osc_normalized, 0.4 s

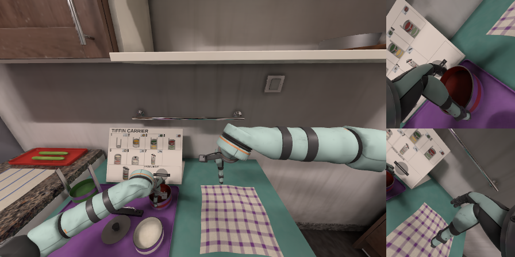R 527 -72 245, 0 0 -100, 100 0 0, 81, tips 13 -10 103, 18 89 104, 3 90 105. L 561 176 58, 0 0 -100, -100 3 0, 81, tips 13 13 101, 18 -95 100, 3 -94 101. Base. Camera 172 4 577, 90 4 -43, 4 -100 -1

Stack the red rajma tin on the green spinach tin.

[-0.002, -0.001, 0.001, 0.000, 0.000, 0.000, -1.00, 0.000, 0.000, 0.000, 0.000, 0.000, 0.000, 0.000, 0.000, 0.000, -0.140, 0.362, 0.281, -0.010, 0.002, 0.014, -0.98, 0.000, 0.000, 0.000, 0.000, 0.000, 0.000, 0.000, 0.000, 0.000, 0.000, 0.000, 0.000]
